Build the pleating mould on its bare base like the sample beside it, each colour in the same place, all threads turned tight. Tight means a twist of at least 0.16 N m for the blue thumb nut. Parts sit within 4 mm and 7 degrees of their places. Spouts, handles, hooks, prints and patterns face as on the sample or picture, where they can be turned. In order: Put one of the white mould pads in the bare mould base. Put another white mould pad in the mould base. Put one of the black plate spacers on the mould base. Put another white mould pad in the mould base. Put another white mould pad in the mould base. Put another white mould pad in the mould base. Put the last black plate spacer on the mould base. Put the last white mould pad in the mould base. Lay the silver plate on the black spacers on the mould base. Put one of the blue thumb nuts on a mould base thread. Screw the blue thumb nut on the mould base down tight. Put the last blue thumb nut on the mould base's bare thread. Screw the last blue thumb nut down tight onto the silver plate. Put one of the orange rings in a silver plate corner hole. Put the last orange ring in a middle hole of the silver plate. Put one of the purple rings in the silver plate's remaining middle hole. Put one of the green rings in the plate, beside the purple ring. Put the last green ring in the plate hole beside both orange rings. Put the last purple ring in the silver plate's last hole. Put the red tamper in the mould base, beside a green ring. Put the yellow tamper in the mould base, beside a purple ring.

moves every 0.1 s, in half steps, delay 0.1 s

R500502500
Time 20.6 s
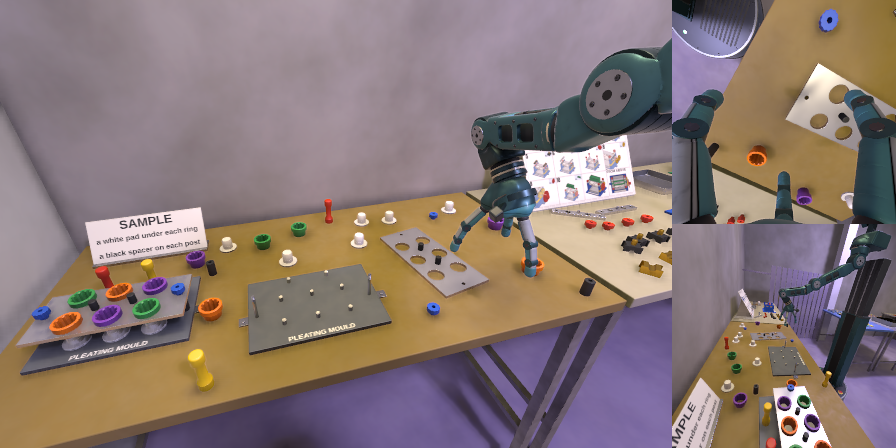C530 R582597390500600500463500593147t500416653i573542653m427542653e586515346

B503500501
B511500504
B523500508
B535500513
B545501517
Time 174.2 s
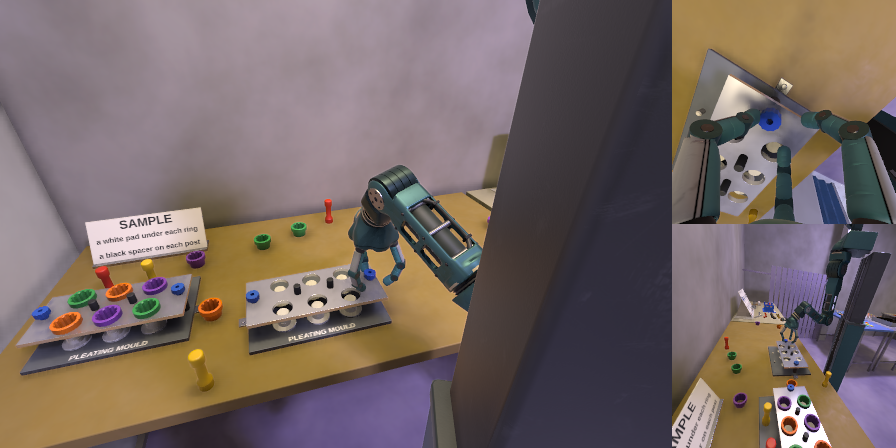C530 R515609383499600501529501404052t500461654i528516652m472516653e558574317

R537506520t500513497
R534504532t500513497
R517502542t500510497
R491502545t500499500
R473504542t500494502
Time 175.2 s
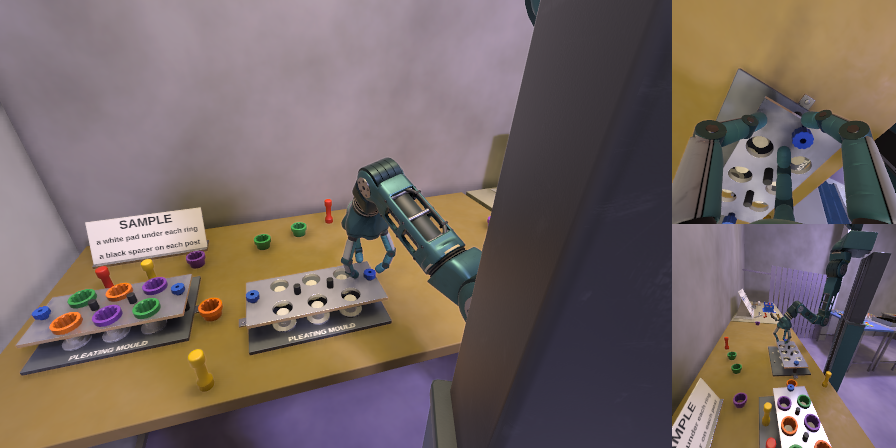C530 R510609393501600500529500404047t500468652i528516652m473516652e552575326

R495502446m499501500
R511504444i493496498
R527502460i494496498m499500500
R542504485i498499499
R549504504i500500501
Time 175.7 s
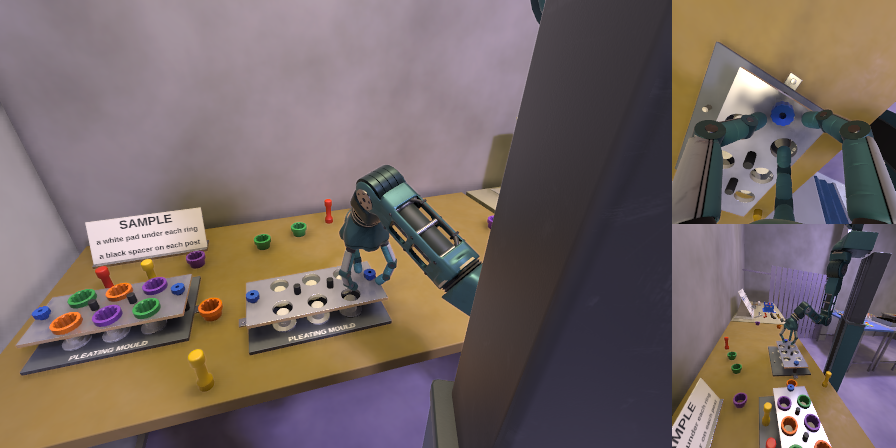C530 R512609383500600500529500404047t500468652i527516652m472516652e558575318

R553504524
R555504538
R526502545t500506499
R496502547t500502500
R484502532t500501500
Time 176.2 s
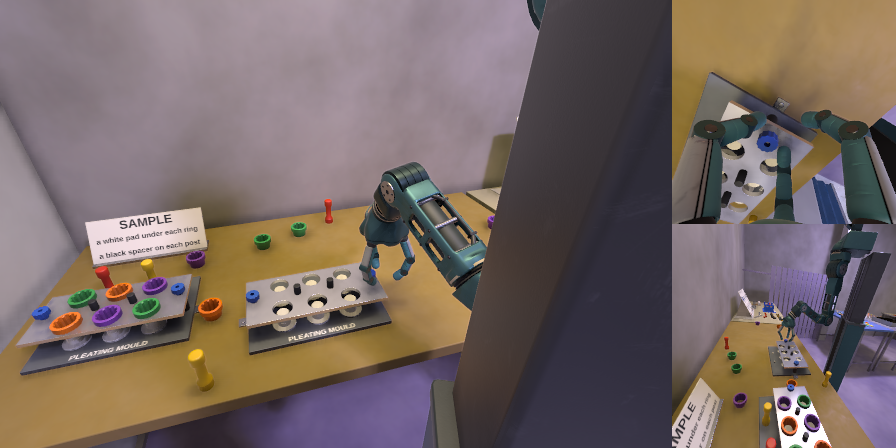C530 R521609390500600500529500404048t500468652i528516653m471517652e555575320

Rt500499500
Rm504498500
Rm505497500
R484502516
R470502502m506496499
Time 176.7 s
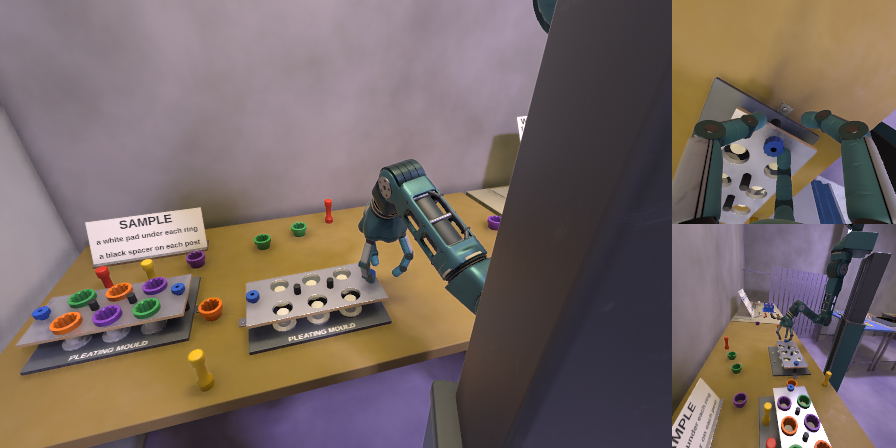C530 R521609391501600498530498405050t500468652i528516653m468518653e554575321

R454504487m507496499
R456504489
Rm501499499
R500502496m498501500
hold
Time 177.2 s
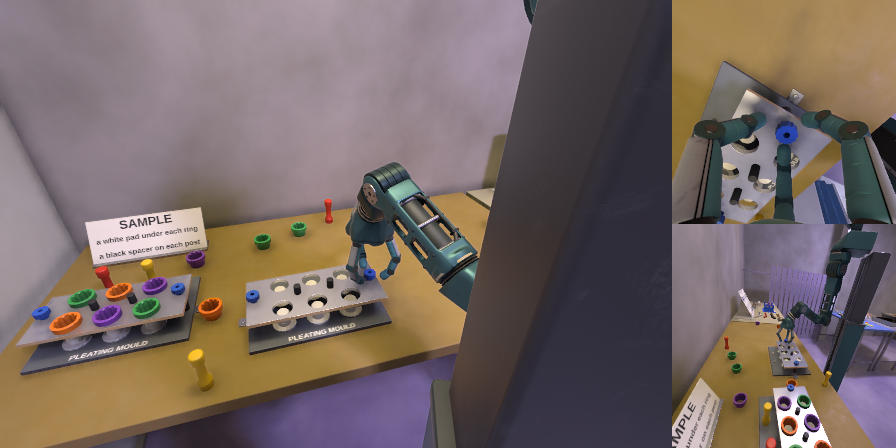C530 R514610389500600500529500404045t500468652i528516653m475514652e555575321

hold
Rm498501500
Rt500505500i495497499m504498500
hold
Rt500505500
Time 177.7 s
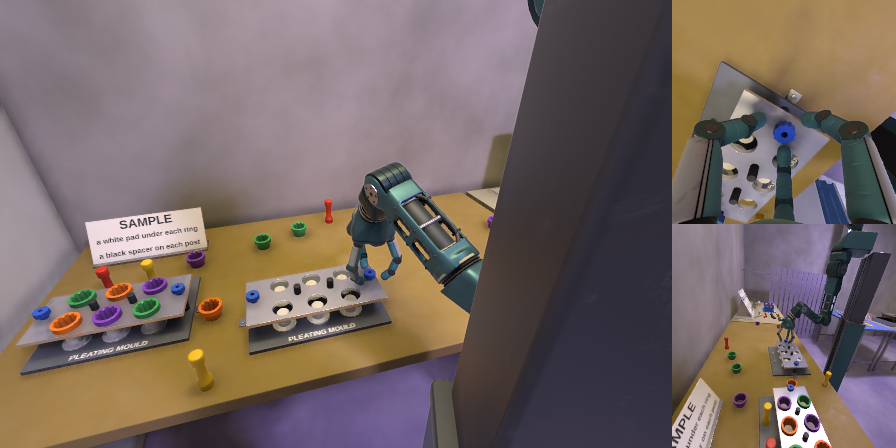C530 R514610389500600500529500404046t500468652i527516653m473516652e555575321

Rt500505500i496498500m504498500
Rt500505500i496498500m504498500
Rt500505500m504498500
Rt500505500i496498500m504498500
Rt500505500i496498500m504498500
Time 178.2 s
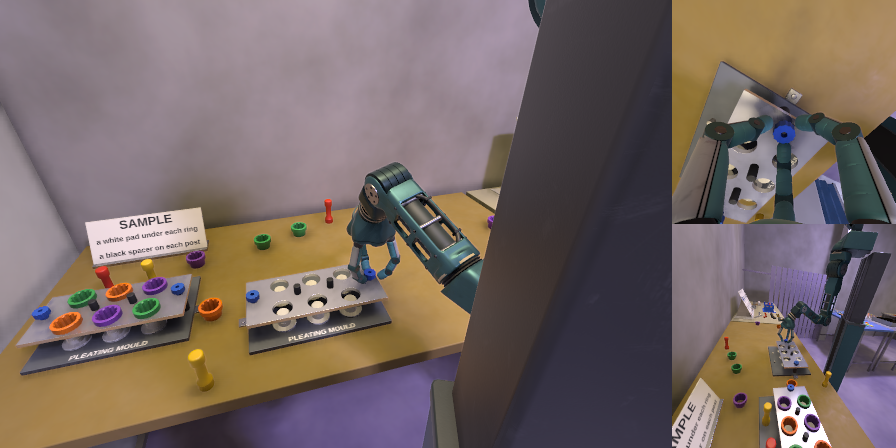C530 R514610389500600500528500404029t500478652i520512652m480512652e555575321

Rt500505500i496498500m504498500
Rt500505500i496498500m504498500
Rt500501500i499500500m501499500
Rt500511494i486492492m515491492
Rt500523486i471484479m529483479
Rt500532479i462478468m538478467
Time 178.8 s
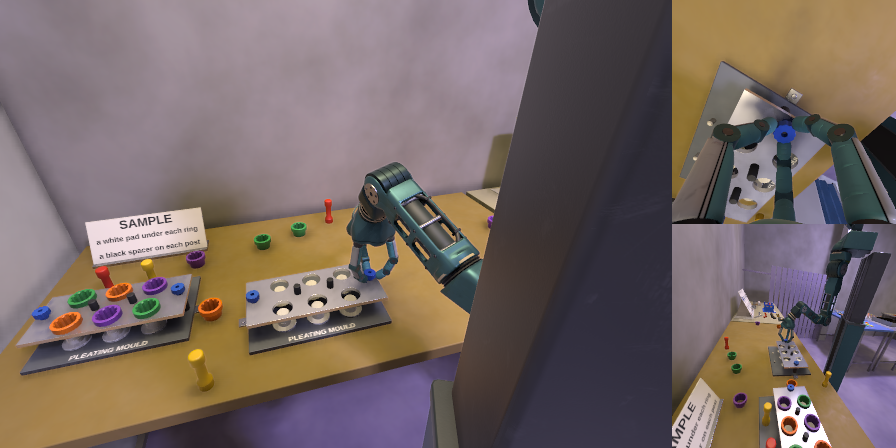C530 R514609389500600500529500404021t500482653i517510652m483510653e555575321

Ri464479469m537479468
Rt500530480i464480470m536479470
Rt500526484i469482477m531482476
Rt500525485i471483479m530483478
hold
Rt500522487i474485482m526484481
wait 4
Rt500525485i471483479m530482478
Rt500528483i468481475m533480474
Rt500531480i465479471m536479470
hold
hold
R500500502500516500500
R500500502500532500500
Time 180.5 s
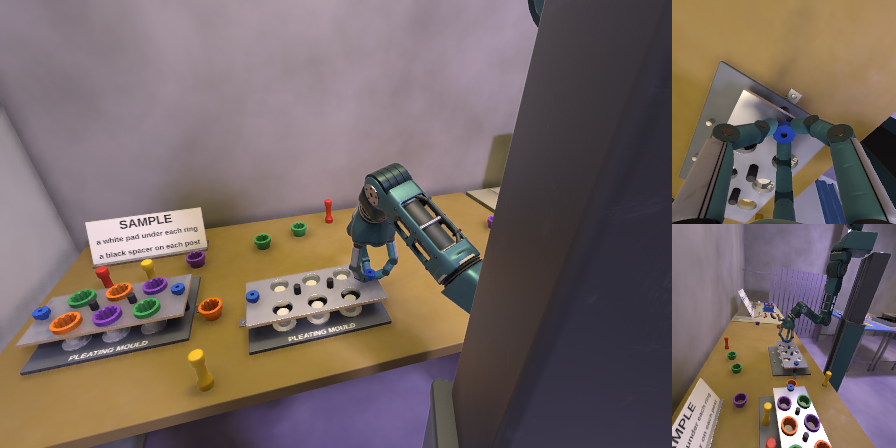C530 R514610389500600500528500404018t500483652i515509651m484509651e555575321

R500500502500540500500
R500500500500540500500
R502500500500540500500i464479470m535479470
R502500498500540500500
R502500498500530500500
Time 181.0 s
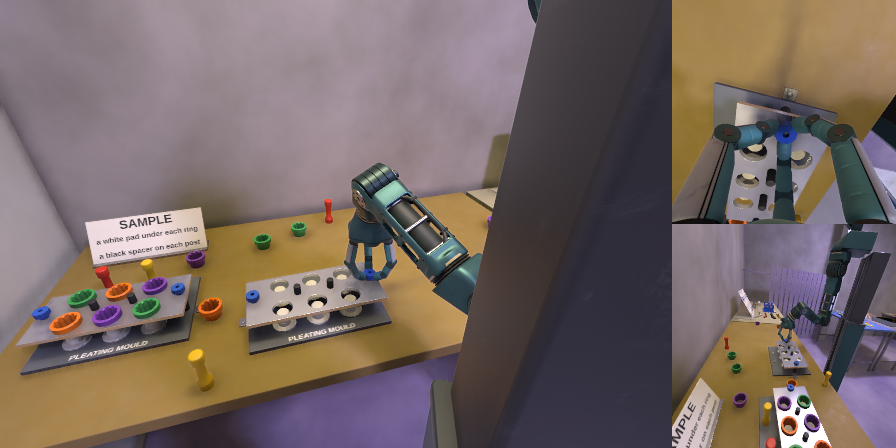C530 R514610389500600500492500400017t500485651i516509652m485509651e553575324

R502500498500520500500
R502500498500516500500
R502500496500516500500
R502500496500516500500
R502500496500514500500
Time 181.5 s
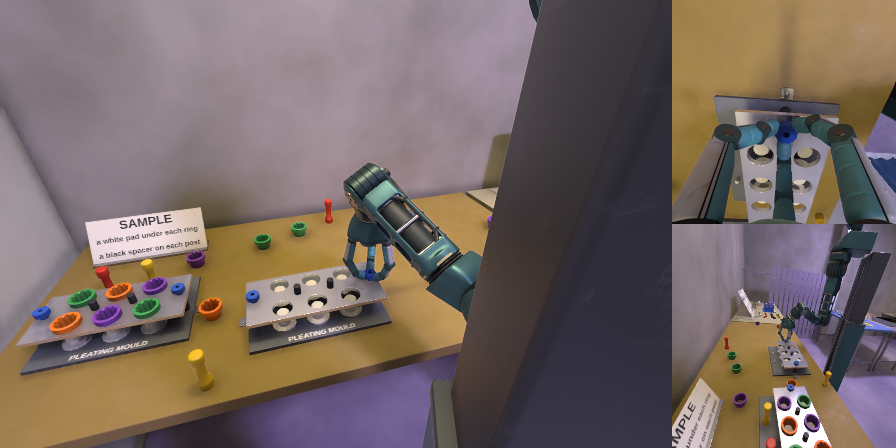C530 R514610389500600500477500403017t500485651i517510652m485509651e552575325

R502500496498514500500
R502500496498514500500
R502500496500516500500
R502500496500516500500
R502500496500516500500t500528481i463478469
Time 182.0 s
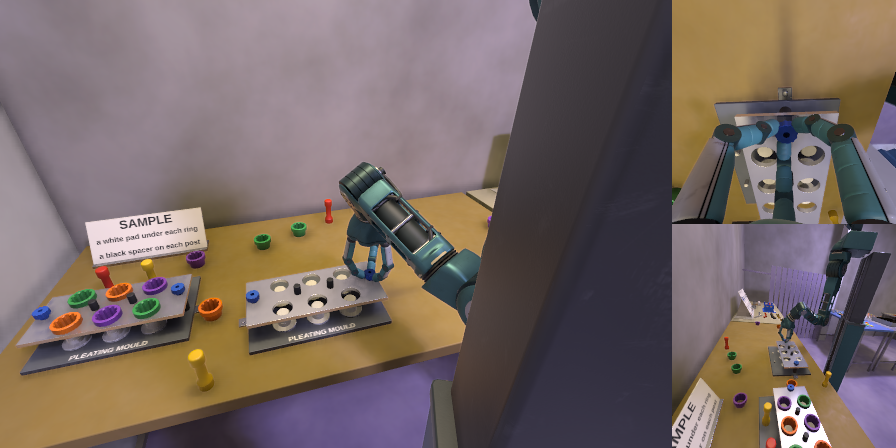C530 R514610389500600500467500406017t500485651i517510652m485509651e550575326

R502500496500518500500
R500500496500526500500
R500502498500498500500
Ri463478468m535481471
Rt500527482m535481472
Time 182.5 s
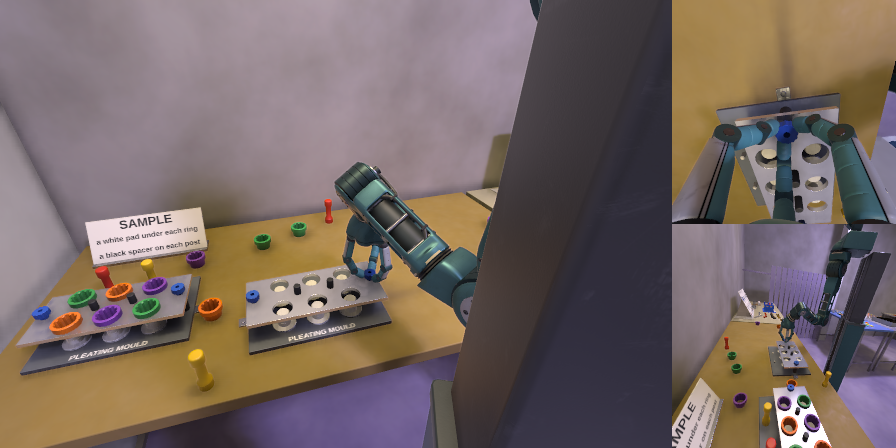C530 R514610389500600500463500407017t500486651i517510652m485508651e550575327

Rm535482472
Rm535482472
R502500498500502500500m535482472
R502500498500510500500m535482472
R502500498500518500500m535482472
R500500498500516500500m535482472
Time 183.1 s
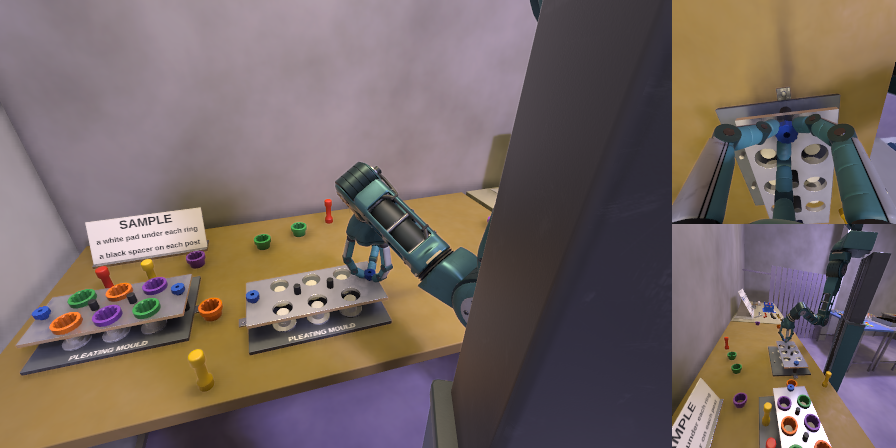C530 R514610389500600500458500409017t500486651i517510652m485508651e549575328

Rt501527482m535482472
Rt501527482m535483472
Rt501527482m535483472
Rt501523485i466480474m531485477
Rt500510495i484491492m514493493
R500498498t500499500i500500501m500500501
Rt500499500i501500500m499500500
R502500498t500499500i501501500m499501500
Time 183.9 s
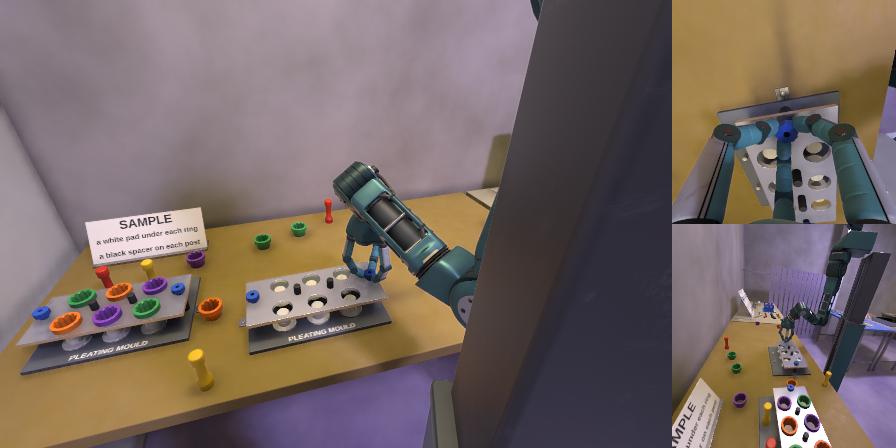C530 R514609389500600500455500411020t500484651i518511653m484509652e549574328

Rt500499499i501501499m499501499
Rt500496499i503502499m497502499
Rt500487500i508505500m490506500
R500500500t500493501i502501500m496502501
R500496500t500492501i505503500m493504501
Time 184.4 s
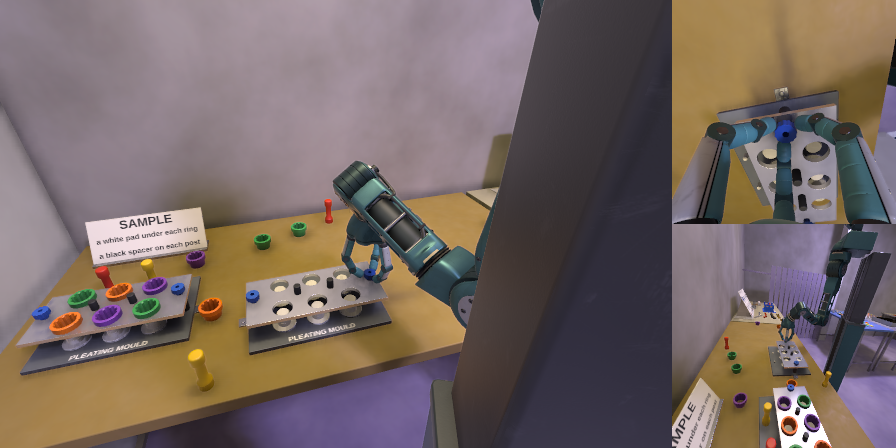C530 R514609389500600500455500411030t500478651i522513652m480511651e549574328

R496488500t500491501i507504500m492505501
R486470498500496500500t500488500i510506500m489506500
R469454496500490500500t500491500
R443454493500478500500t500495500
R412466491500468500500m498501500
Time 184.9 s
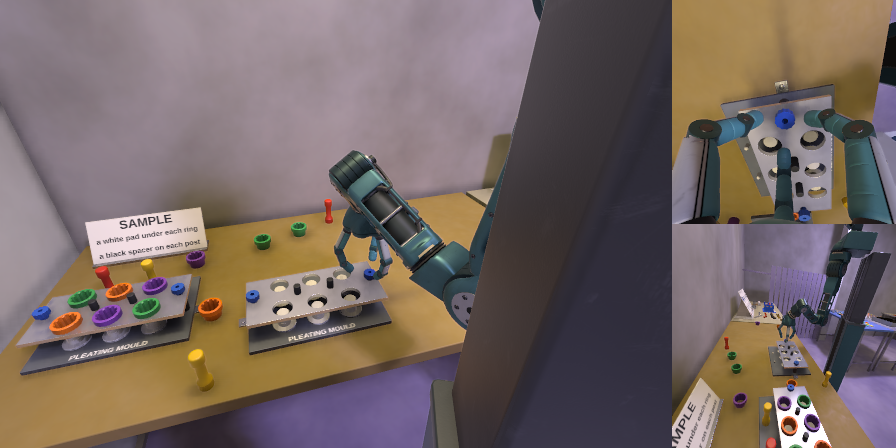C530 R510602388500600500459500409059t500462652i533519652m467519652e544574332

R385482486500458500500
R369494484500452500500
R361500481500450502500
R357502481500448502500
R357502481500448502500
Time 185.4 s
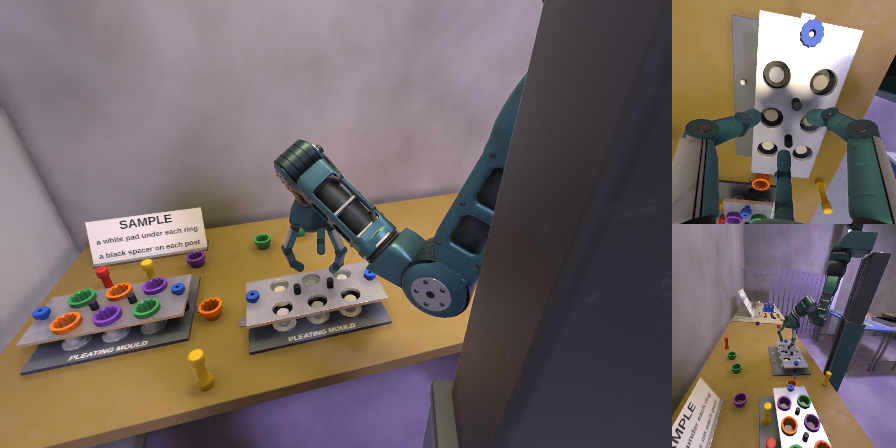C530 R479598384501600501497501400061t500461652i534520652m466520652e528570337

R357502483500448502500
R357502481498448502500
R359502483498448502500
R371506483500454502500
R388512487500460502500
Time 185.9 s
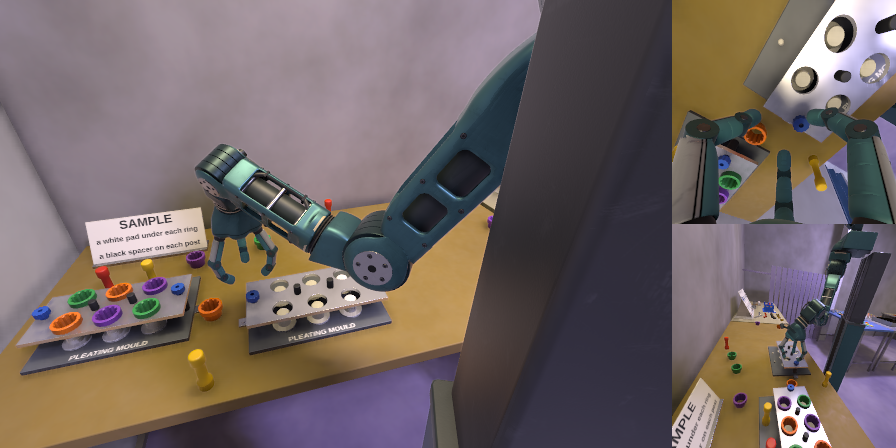C530 R443598380501600500542500409061t500461652i534520652m466520652e507559341

R416528490500470502500
R445544495500480504500
R474560499500490504500
R492564501
R500552502
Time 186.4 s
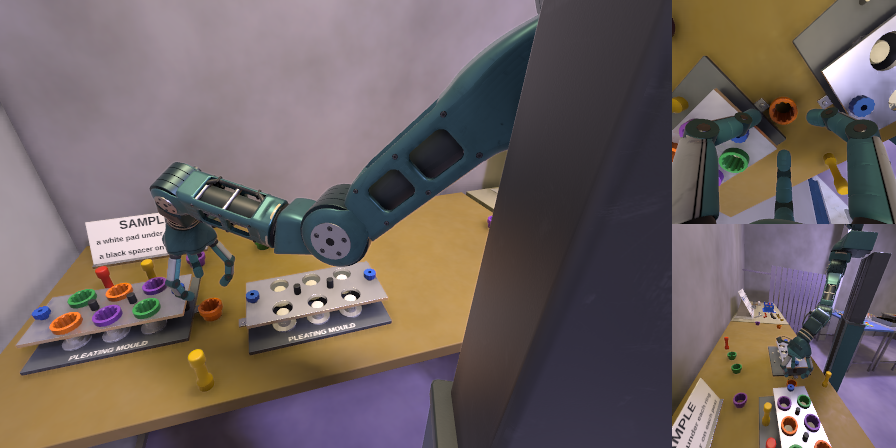C530 R427608378500600501559500419061t500461652i534520652m466520652e499553342

R502536502
R500518502500500500500
hold
R500502500
hold
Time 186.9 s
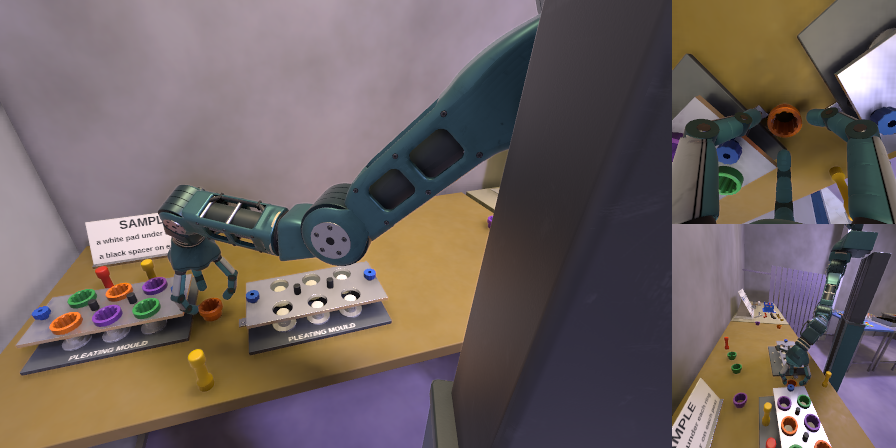C530 R427614378500600500559500419061t500461652i534520652m466520652e499553342

hold
R500514500500486500500t500504500i496498500m504498500
R500526500500474500500
R502532502498478500500t500504500i496498500m504498500
R502528500498488502500t500504500i496498500m504498500
R500520500t500504500i496498500m504498500
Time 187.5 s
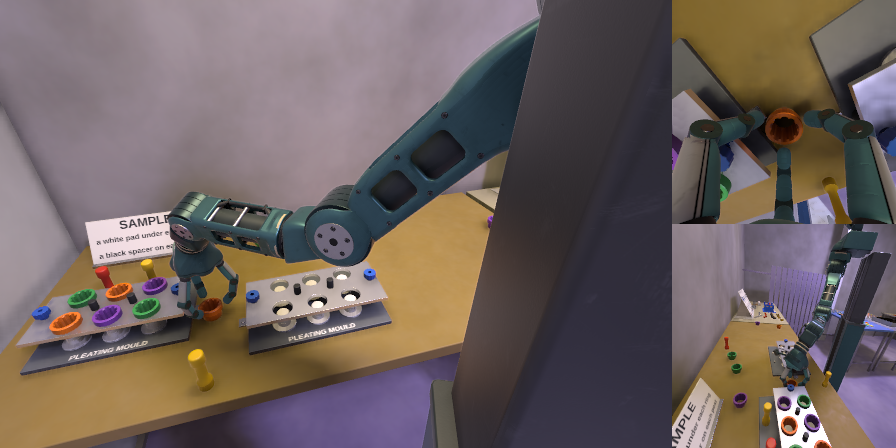C530 R427619378500600500569500428052t500465652i530517652m470517652e501554342

Rt500504500i496498500m504498500
Rt500504500i496498500m504498500
R500500500t500501500i496498500m500500501
Rt500504499i495497498m505497498
Rt500509497i489493495m512493495
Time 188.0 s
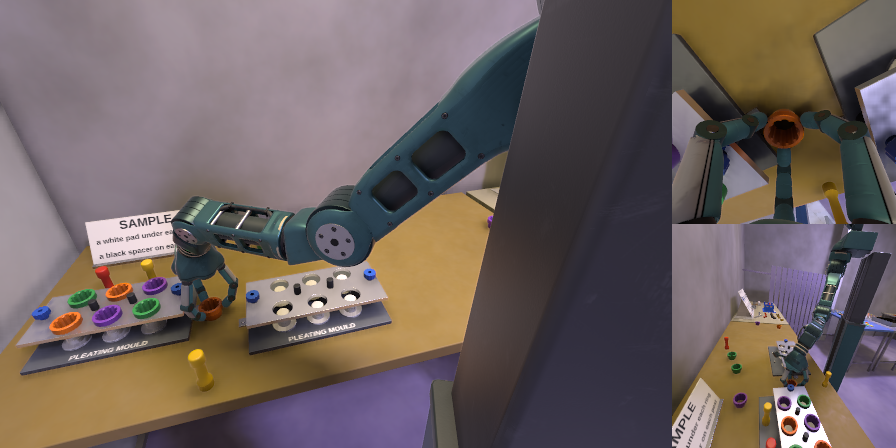C530 R427620378499600500570500428046t500469652i526515653m472516653e501554342

Rt500513495i484491493m518490492
hold
Rm516491494
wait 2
R500496500
R502486500
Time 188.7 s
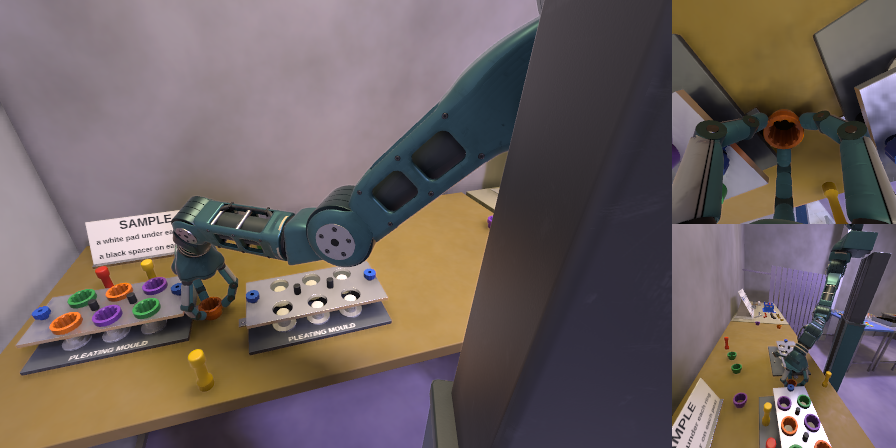C530 R427620378499600500570500428043t500470652i525515652m474515652e501554342

R510462497500502500500
R522438495500506498500
R543414489500510498500
R567404484500516500500
R590416477500522500500
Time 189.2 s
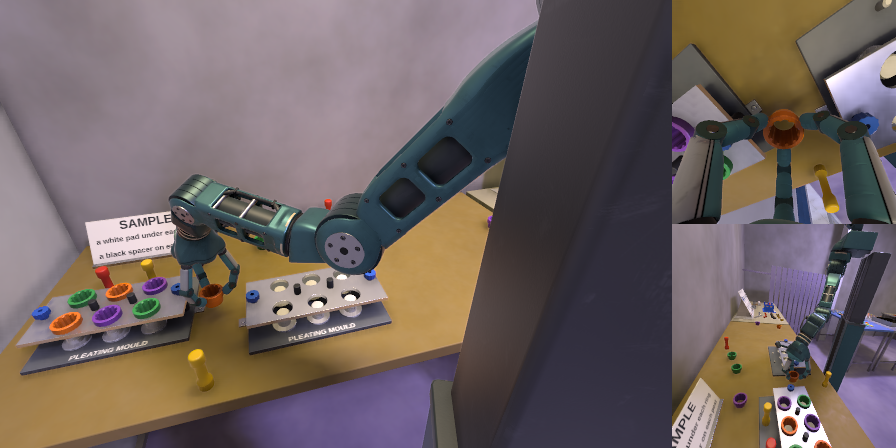C530 R431607377499600500567500426043t500470652i525515652m474515652e505557341

R606440475500526498500
R611480472500528498500
R609518473500528498500
R596544476500524496500
R576554483500520496500
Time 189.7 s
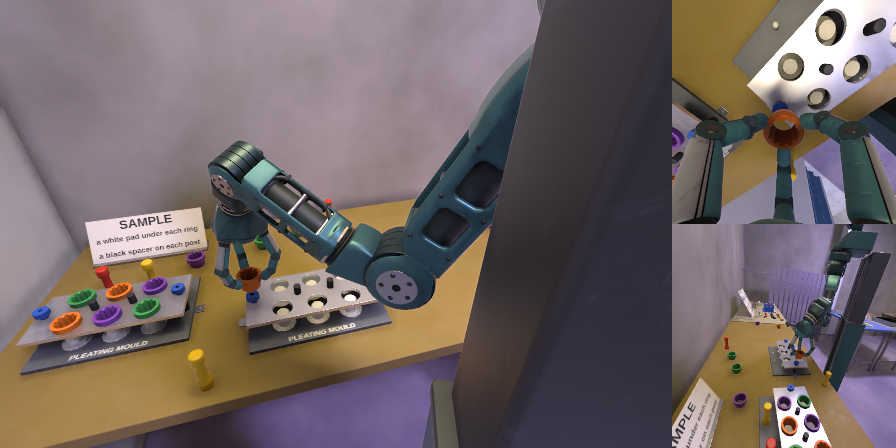C530 R459597370499600501547501412043t500470652i525515652m474515652e526570333

R549546488500512498500
R527532493500506498500
R510514497
hold
hold
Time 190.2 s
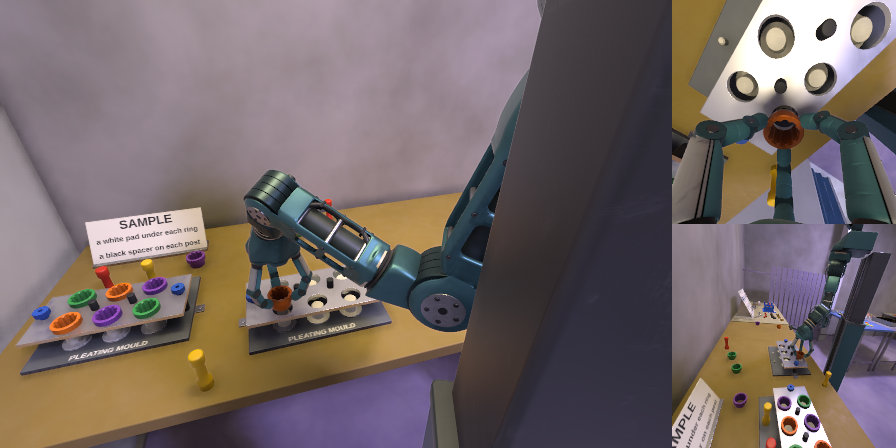C530 R468605368500600500540500408042t500470652i525515652m474515652e533572330

hold
hold
R500504500
R500506502
R500510500
R500512500
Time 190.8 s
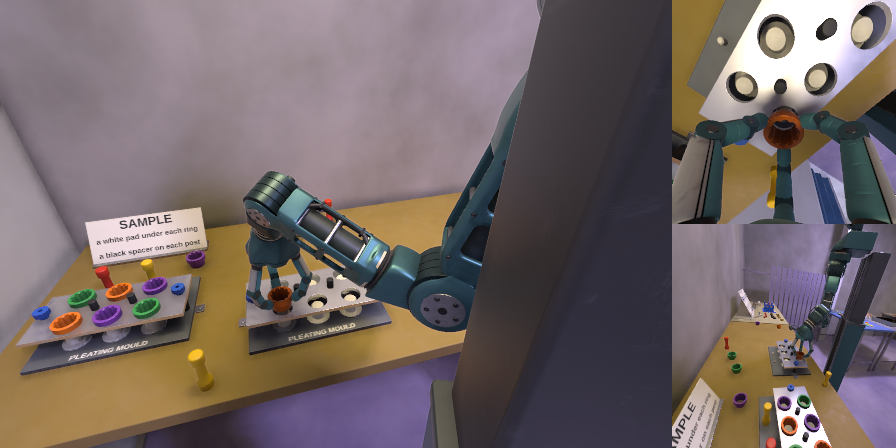C530 R468605368500600500540500408042t500470652i525515652m474515652e533572330

R500514500
R500514500
R502514500
R502514500
R500514500
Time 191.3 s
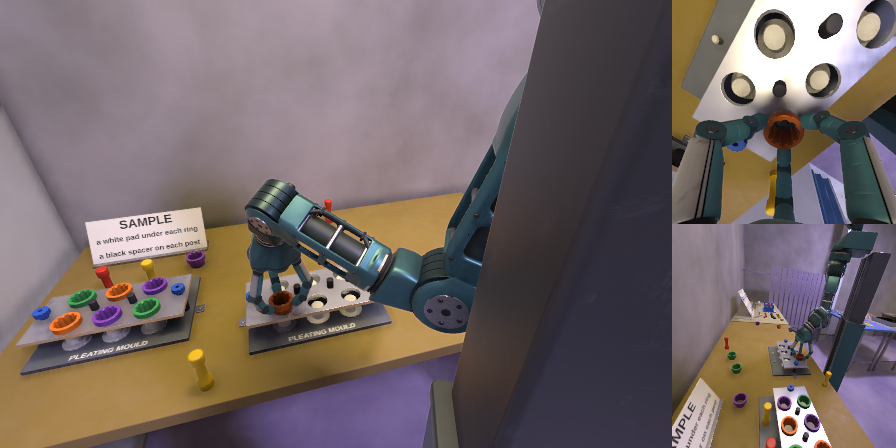C530 R469609368500600500540500408042t500470652i525515652m474515652e534572330

R498514500
R500514500
hold
hold
hold
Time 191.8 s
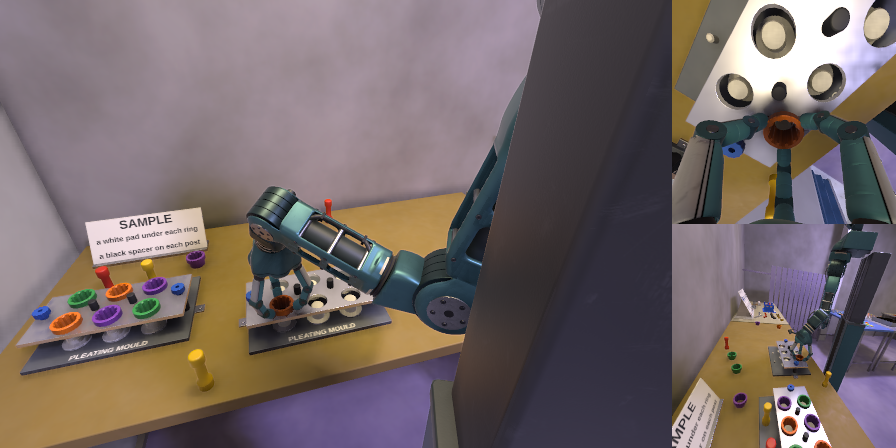C530 R468611368500600500540500408043t500470652i525515652m474515652e535572330

Rt500506498i492495497m509495497
R500500500t500501500i499499500m501499500
Rt500499500i501500500m499500500
Rt500499500i501501500m499501500
Rt500498500i502501500m499501500
Rt500498500i502501500m498501500
Rt500493500i506503500m494503500
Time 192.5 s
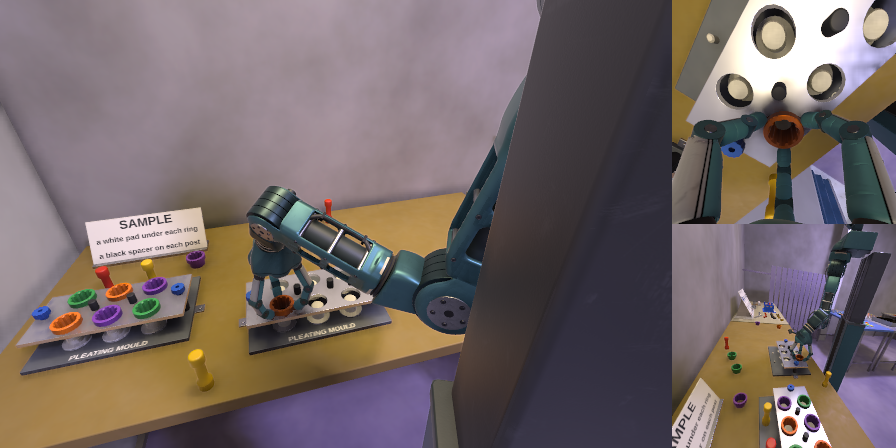C530 R468610368500600500540500408048t500467652i528516652m472516652e535572330

R500500500t500494500
R500494500i505503500
R502480502500502502500
R510460503498504500500
R527450509500510500500
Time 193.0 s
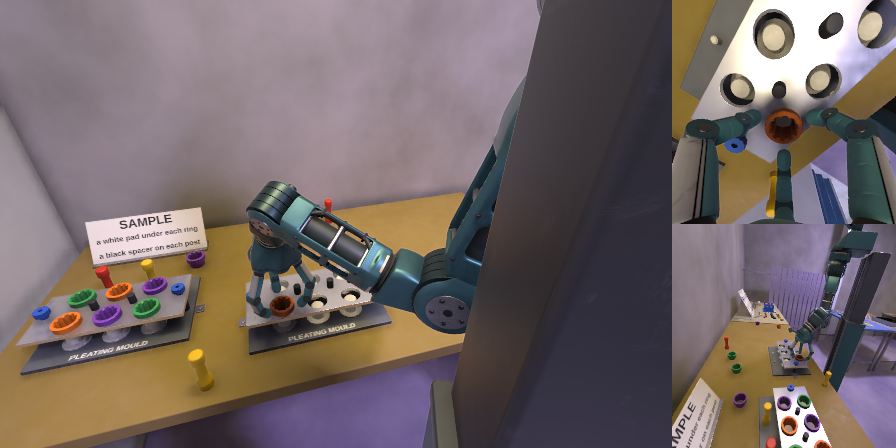C530 R469607368500600500539500408061t500461652i534519652m467519652e535572330

R552454514500516500500
R583470522500526500500
R610486529498534500500
R627498535500538498500
R637502536500542498500
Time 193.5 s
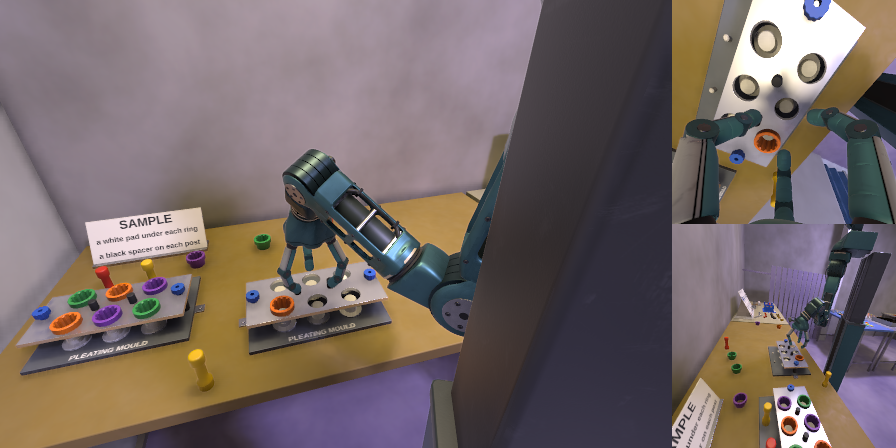C530 R491599374499600500516500401061t500461652i534520652m466519652e544574328

R640504537500542498500
R640504537500544498500
R638504538500544498500
R640504537500544498500
R640504537502542498500
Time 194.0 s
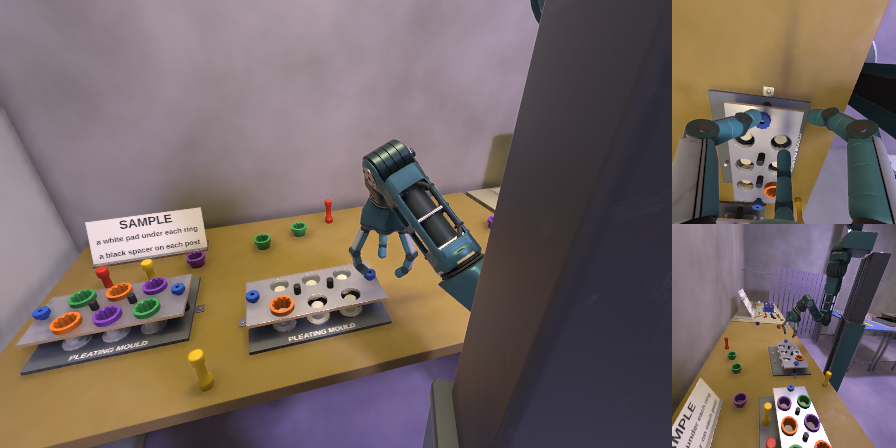C530 R527599383499600499478499402061t500461652i534520652m466519652e556575320

R640504539502542498500
R640508539502544498500
R640512539500544496500
R640520539500544496500
R642528539500542498500
